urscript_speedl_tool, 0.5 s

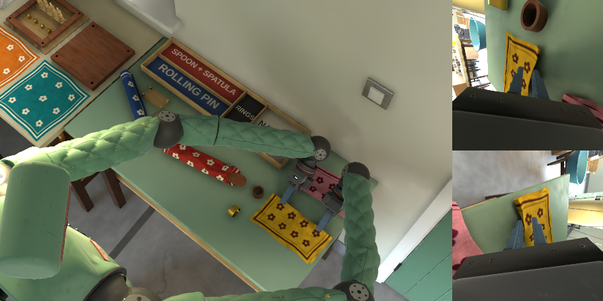R 318 1785 667, -46 69 -56, -44 -72 -53, 19. L 204 1782 761, -46 70 -55, 45 72 54, 19. Base. Camera 1809, 0 88 47, 100 0 0

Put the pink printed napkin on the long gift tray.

speedl(in_tool([0.001, -0.009, -0.050, 0.16, 0.00, 0.00]), a=5) # right
rq_move(200) # right
speedl(in_tool([0.000, 0.008, -0.050, -0.16, 0.00, 0.00]), a=5) # left
rq_move(200) # left
set_base([0.000, 0.000, 0.000])
